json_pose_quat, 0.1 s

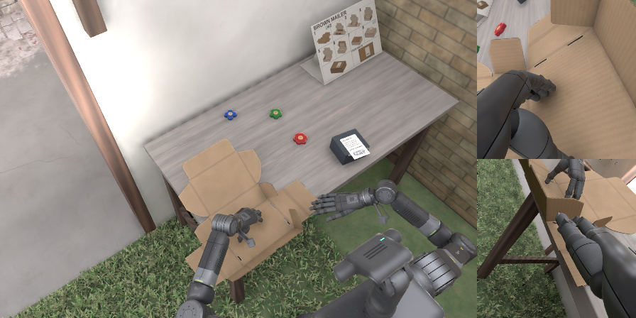R 405 -236 809, 13 22 -97, 48 84 26, 30, tips 56 104 74, 27 143 96, 4 153 101, -18 145 97, -40 123 85. L 526 75 795, 2 -2 -100, -31 95 -3, 96, tips 15 10 123, 21 -106 124, 4 -106 125, -13 -107 122, -28 -104 102. Base. Camera -30 385 2153, 52 -26 -81, -48 -87 -3
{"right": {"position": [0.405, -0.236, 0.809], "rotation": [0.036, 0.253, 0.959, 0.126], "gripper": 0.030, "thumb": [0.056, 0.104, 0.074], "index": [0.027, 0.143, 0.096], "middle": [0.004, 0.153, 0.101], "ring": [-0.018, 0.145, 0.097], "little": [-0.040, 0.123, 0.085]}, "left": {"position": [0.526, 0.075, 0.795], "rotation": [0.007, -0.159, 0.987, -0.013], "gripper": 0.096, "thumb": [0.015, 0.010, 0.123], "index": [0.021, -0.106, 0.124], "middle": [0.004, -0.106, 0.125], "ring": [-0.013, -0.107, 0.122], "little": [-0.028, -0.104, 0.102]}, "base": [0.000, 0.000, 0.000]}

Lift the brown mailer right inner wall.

{"right": {"position": [0.395, -0.240, 0.796], "rotation": [0.048, 0.291, 0.945, 0.139], "thumb": [0.056, 0.103, 0.075], "middle": [0.005, 0.153, 0.102], "ring": [-0.019, 0.145, 0.097]}, "left": {"position": [0.524, 0.076, 0.787], "rotation": [0.000, -0.160, 0.987, 0.000], "gripper": 0.086, "thumb": [0.016, 0.008, 0.123], "middle": [0.004, -0.100, 0.127], "ring": [-0.012, -0.107, 0.122]}}
